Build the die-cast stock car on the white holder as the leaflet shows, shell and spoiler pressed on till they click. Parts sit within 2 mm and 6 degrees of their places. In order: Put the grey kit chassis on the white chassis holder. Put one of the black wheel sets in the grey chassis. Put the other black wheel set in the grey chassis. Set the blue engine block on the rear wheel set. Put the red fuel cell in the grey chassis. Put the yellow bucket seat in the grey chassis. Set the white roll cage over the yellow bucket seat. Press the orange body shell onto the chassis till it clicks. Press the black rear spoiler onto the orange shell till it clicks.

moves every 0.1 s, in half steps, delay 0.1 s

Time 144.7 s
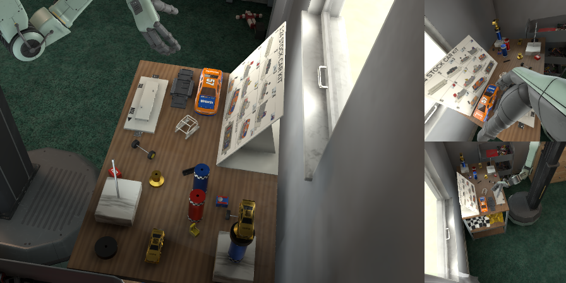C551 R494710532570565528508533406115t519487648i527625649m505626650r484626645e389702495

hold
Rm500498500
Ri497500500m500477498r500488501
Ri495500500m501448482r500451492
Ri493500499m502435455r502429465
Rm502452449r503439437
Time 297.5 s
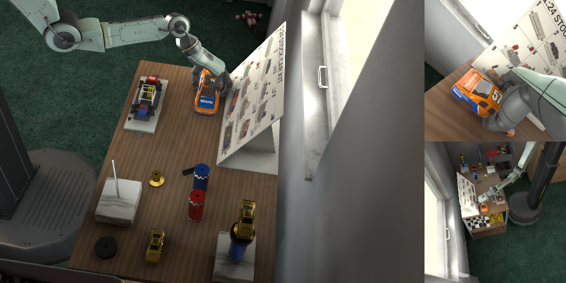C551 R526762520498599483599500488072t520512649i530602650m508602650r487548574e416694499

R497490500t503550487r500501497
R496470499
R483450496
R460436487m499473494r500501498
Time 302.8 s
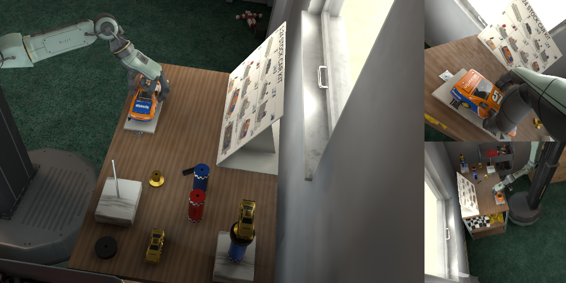C551 R474756504497598483599501488072t519510648i530600650m508601649r487551568e365702480

hold
R500494500
R500492500
hold
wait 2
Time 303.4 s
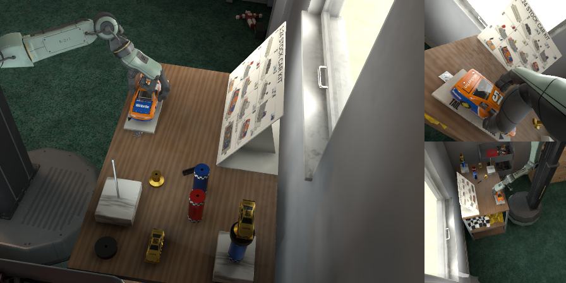C551 R474755504497599483599501488072t519510648i530600650m508601649r487551568e366702480

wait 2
R499500502
R499504502
R500506500
R500506500
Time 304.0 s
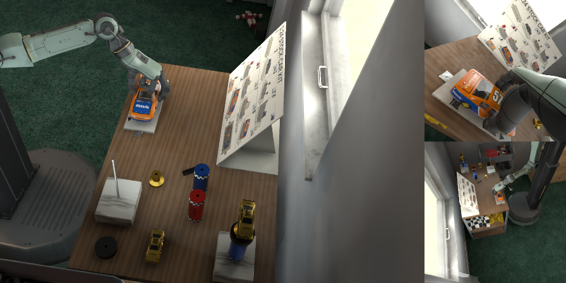C551 R474756504497599483599501488072t518510648i530600650m508601649r487551568e366702480

R499504502
hold
hold
hold
hold
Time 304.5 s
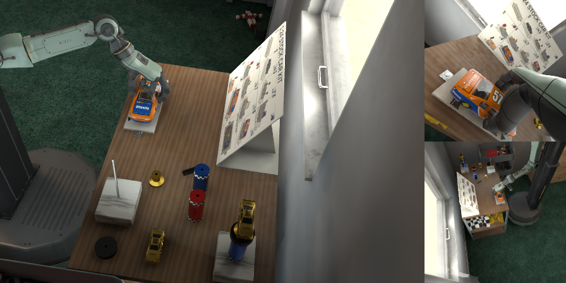C551 R474757504497599483599501488072t518510648i530600650m508601649r487551568e365702480

Rt501527497i499487499m500487498
Rt501500500i500500501m500499500
Rt500499500i500501500m500501500
hold
Rt500501500i500500499m500501500
Rt500501500i500501500
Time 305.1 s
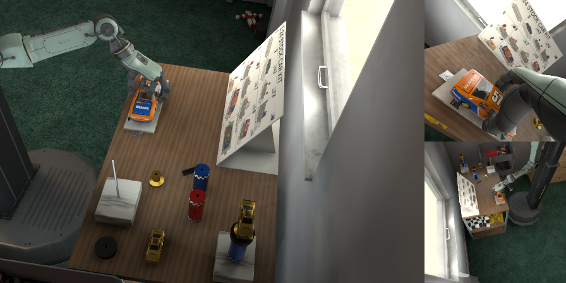C551 R474757504497599483599501488077t518507648i530602650m508603650r487551568e365702480

R500502500t500496500i500505500m500504500r500500501
Rt501493500i500509500m500509500r500498505
Rt501491500i500510500m500511500r500499506
Rt501492500i500510500m500511500r500499506
Rt500494500i500508500m500508500r500499506
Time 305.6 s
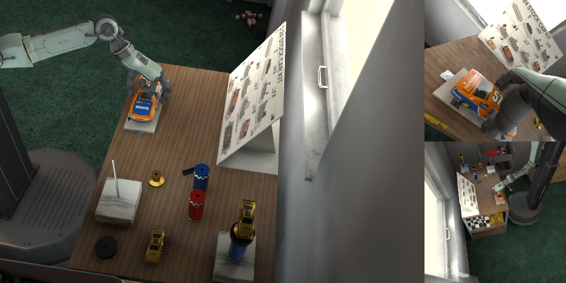C551 R474757504497599483599501488091t519501648i530611650m508611650r487550572e365702480

Rt500497500i500504500r500499505
Ri501500500m500501500r500499504
Rt500501500i500498500m500498500
Rr500499502
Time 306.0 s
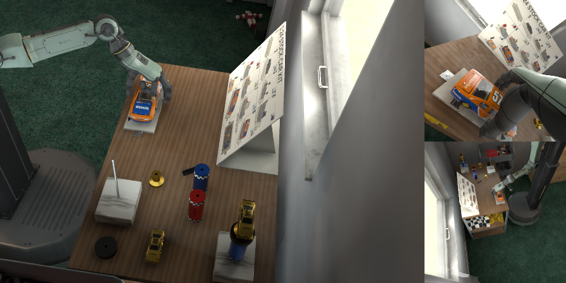C551 R474757504497599483599501488104t519495648i531617650m508618650r487549579e365702480

hold
hold
R500476500
R502450497500502500500
R511434484507508500500
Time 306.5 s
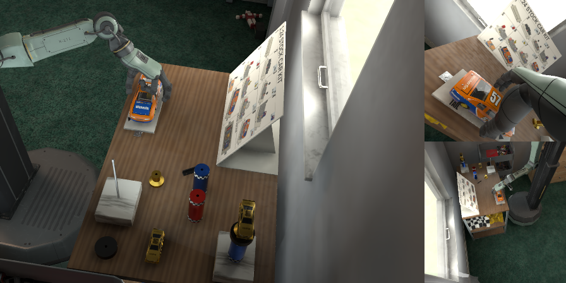C551 R474755504497599483599501488101t519496648i531616650m508616650r487548580e365702480

R521430466514516498500
R533440450518524495500
R538460439521528495500
R539476437522528493500
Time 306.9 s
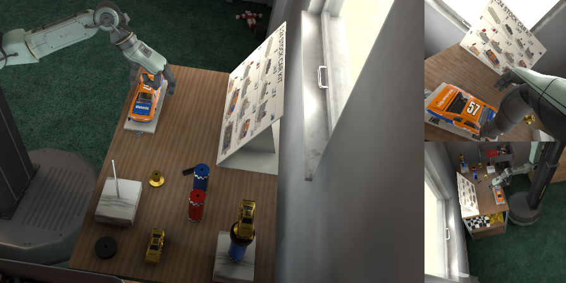C551 R480740496498600495597501474101t519496648i530616650m508616650r487548580e368703483

R540486440521528491500
R531504449517524493500
R523516460512518494500
R512514479506510495500
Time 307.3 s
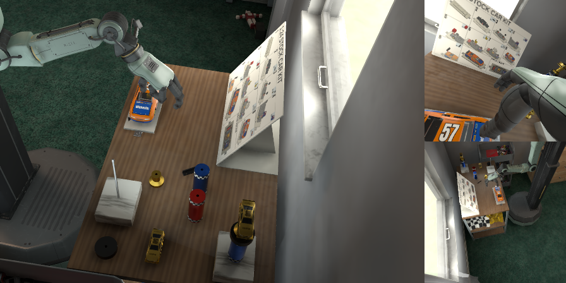C551 R487739484503599511590502457101t519496648i530616650m508616650r487548580e372703485

R505504493
hold
hold
hold
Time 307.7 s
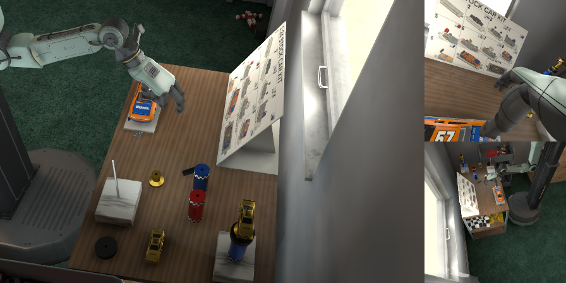C551 R488740482506599512589501454101t519496648i530616650m508616650r487548580e372703485

Rt501499500i499501500m499493499
Rt500496500i495504500m498468491
Rt501493500i492507500m498443466
Rt500492499i492507499m500447447
Ri494504499m500469455
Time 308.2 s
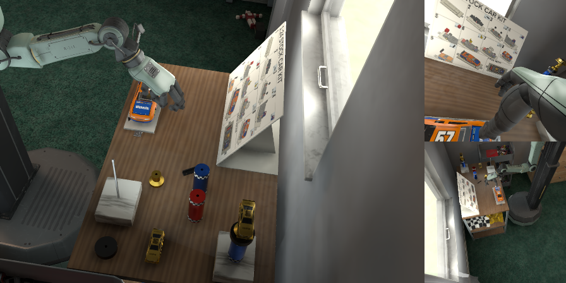C551 R488740483506599512589500454091t519492648i526621650m507583639r487548580e372703485

Ri497502499m500491475
Ri498500500m501497492
Rm501500495
Rm501500496
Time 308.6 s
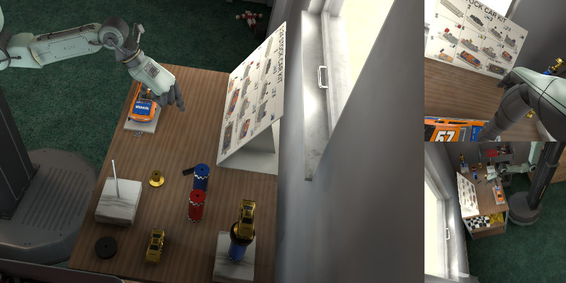C551 R488740483506599512589500454082t519487647i521624649m507553594r487548580e372703485

R501498498500502500500t500506501i500498500
R504488483504508498500t500510501i500495501
R510480465511512495500t500512501i500492501
R516484445516520491500t500511500i500491501
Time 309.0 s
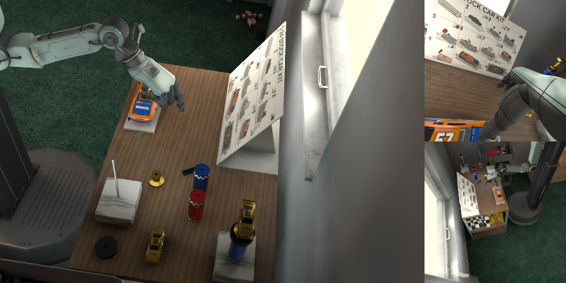C551 R489739482506599512588500453078t520490648i520623649m508552590r487548580e373703485

R519494431518526488500t500511500i500490500
R521504424518528485500t500511500i500490500
R521510424516528484500t500511500i500489500
R520514426516528484500t500511500i500489500
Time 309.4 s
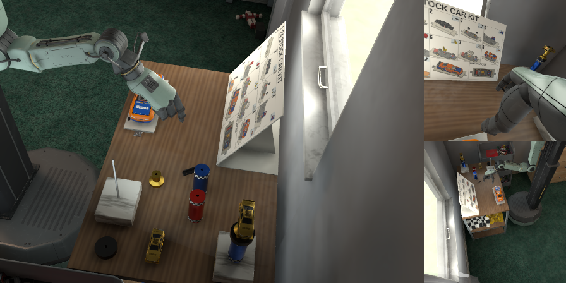C551 R493737468518595524578501437056t520507649i520610650m508552590r487548580e375703485

R520518426515528481500t500511500i500489500
R522522427514528480500t500510500i500489500
R521524429513528482500t500509500i500489500
R521530429511530481500t500509500i500489500
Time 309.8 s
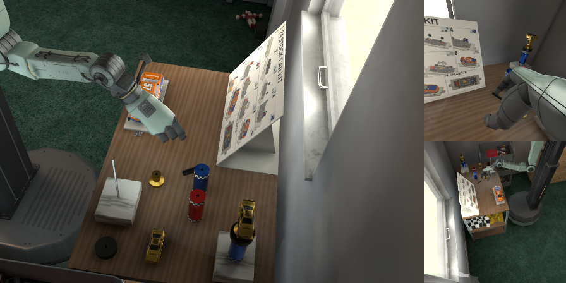C551 R499740452536588530564501423036t520520649i520596650m508552590r487548580e376703485

R518536432511528481500t500509500i500489500
R515540444509524484500t500509500i501489500
R514542456505518486500t500502499i500496499r500500499
R510540472502512490500t501518495i502482495m500500497r500501497
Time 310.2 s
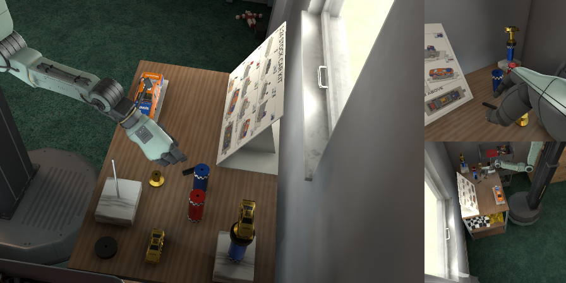C551 R503746438551581530549501413020t519529649i520584650m508552589r487548580e379703484

R505534486501508496500t499500500i500499500m500501500r500501500
R501520496t500500501i500501501m500500501r500500501
Rt500501500i500499500m500500501r500500501
Rt503523492i504477492m500500497r500500497
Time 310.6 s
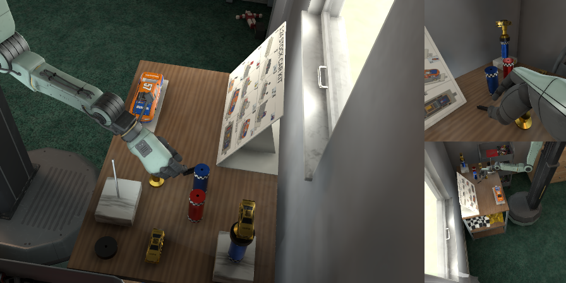C551 R505754433558577527542501409006t519538647i521574648m508553588r487549579e380703483

Rt500499501i499502501m499500500r500499500
Rt501508498i501495499m500500499r500500499
Rt499487504i498514504m500500502r500500502
hold
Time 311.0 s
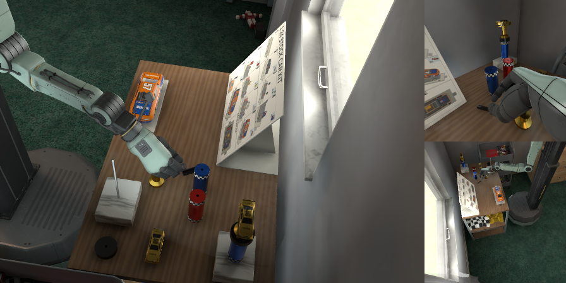C551 R505754433558577527542500409000t520544646i522568647m508552588r487548578e380703483

Ri498509502
R502502501t500500501i499502501
R516512509501500498500i500497500
R530522513t500503500
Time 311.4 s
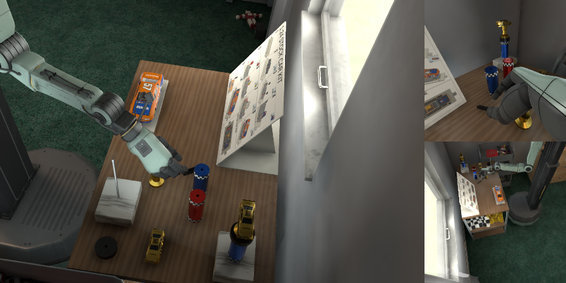C551 R505754433558577527542500409011t520535649i521578650m508553589r487549580e380703483

R531530515t500505499i500496499
R525532513t501514496i502489497m500500497r500500497
R514530508t499500500i500499500m500500501r500500501
R508522503t500505499i500495499m500500499r500500499
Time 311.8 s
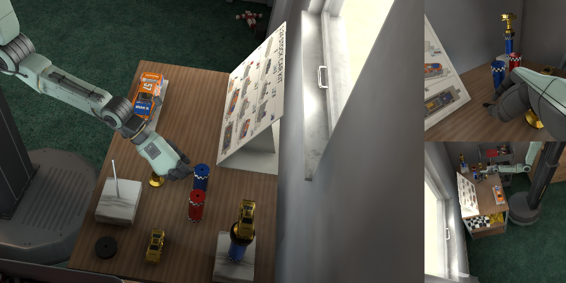C551 R511760436558576527542500409001t520542648i521572649m508553589r487549579e385703481

R502512501t499492502i498506502m500500502r500500502
R500504500i499504501
Rr500500501
hold
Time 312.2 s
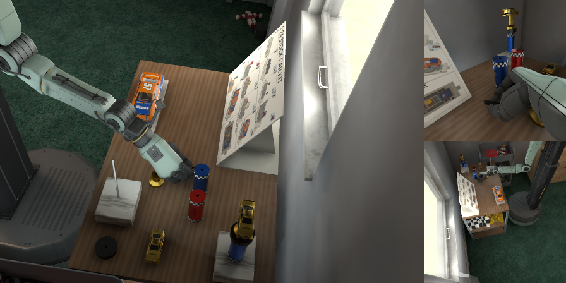C551 R512763436559576527542500409003t519541648i521572650m508553589r487548580e387703481

hold
Rt500502500i500500501
R498500499t500505500i500496500
hold
Rt500504500i501494500
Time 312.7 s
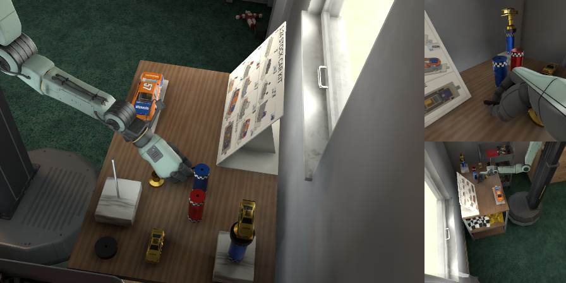C551 R512764436559576527542500409002t519542649i521572650m508553590r487549580e386703481

Rt500504500i500495500
Rt500504500i500495500
Rt500504500i501494500
Rt500504500
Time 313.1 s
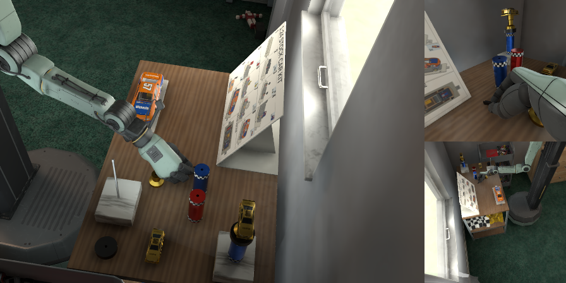C551 R512764436559576527542500409000t519546649i522567650m508553590r487549580e386703481

Rt500502499i500497499
Rt501507498i501493497m500500497r500500498
Rt501512496i502489495m500499496r500500496
Rt501512496i502488495
